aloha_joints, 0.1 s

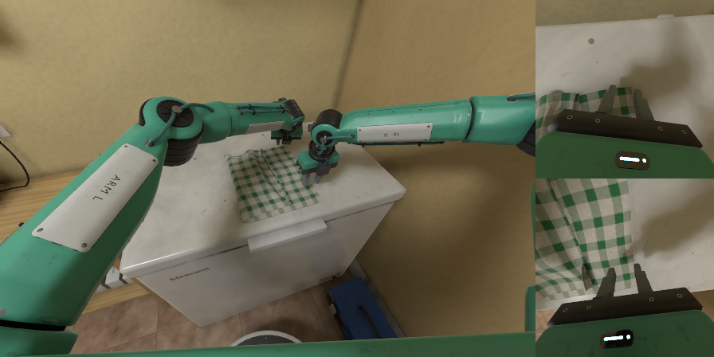R joints 105 37 -114 105 -87 68 -130, 590 -163 894, 10 3 -99, 28 -96 0, 34. L joints 96 -10 -121 44 87 -54 61, 824 -96 885, 54 0 -84, -2 -100 -1, 34. Torso joints 575. Base. Camera 138 -5 1368, 70 -3 -71, -4 -100 0
[1.672, -0.179, -2.107, 0.774, 1.527, -0.941, 1.068, 0.31, 1.832, 0.648, -1.996, 1.830, -1.519, 1.195, -2.275, 0.31, 0.575, 0.000, 0.000, 0.000]

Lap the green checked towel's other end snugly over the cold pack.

[1.669, -0.184, -2.110, 0.778, 1.522, -0.939, 1.079, 0.31, 1.827, 0.657, -2.002, 1.844, -1.531, 1.189, -2.268, 0.31, 0.575, 0.000, 0.000, 0.000]
